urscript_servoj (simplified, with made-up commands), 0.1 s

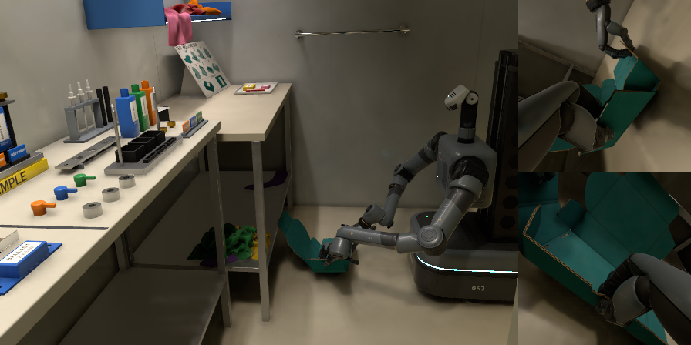R joints 30 40 -76 101 0 -64 92, 505 -73 88, 2 3 -100, 100 -7 2, 0, tips 17 39 122, 24 53 125, 6 53 124, -13 52 121. L joints 30 41 -38 80 98 -46 -91, 619 139 136, 41 -23 -88, 3 97 -24, 0, tips 16 -39 123, 24 -52 124, 6 -52 124, -13 -51 122. Torso joints 31. Base. Camera 573 1885 1187, 17 -93 -33, -98 -16 -5
right: servoj([0.5299, 0.7038, -1.3272, 1.7570, -0.0074, -1.1207, 1.6034])
right: rq_move(255)
right: set_thumb([0.017, 0.039, 0.122])
right: set_index([0.024, 0.053, 0.125])
right: set_middle([0.006, 0.053, 0.124])
right: set_ring([-0.013, 0.052, 0.121])
left: servoj([0.5186, 0.7208, -0.6656, 1.3973, 1.7110, -0.7990, -1.5922])
left: rq_move(255)
left: set_thumb([0.016, -0.039, 0.123])
left: set_index([0.024, -0.052, 0.124])
left: set_middle([0.006, -0.052, 0.124])
left: set_ring([-0.013, -0.051, 0.122])
set_torso([0.031])
set_base([0.000, 0.000, 0.0000])

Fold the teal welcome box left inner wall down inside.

right: servoj([0.5290, 0.7206, -1.3169, 1.8040, 0.0069, -1.1553, 1.5902])
right: set_thumb([0.022, 0.071, 0.105])
right: set_index([0.022, 0.028, 0.112])
right: set_middle([0.006, 0.043, 0.118])
right: set_ring([-0.012, 0.046, 0.118])
left: servoj([0.5023, 0.7504, -0.6620, 1.4553, 1.6985, -0.7901, -1.5542])
left: set_thumb([0.023, -0.075, 0.102])
left: set_index([0.022, -0.032, 0.113])
left: set_middle([0.006, -0.040, 0.118])
left: set_ring([-0.012, -0.042, 0.118])
set_base([0.000, 0.000, 0.0005])
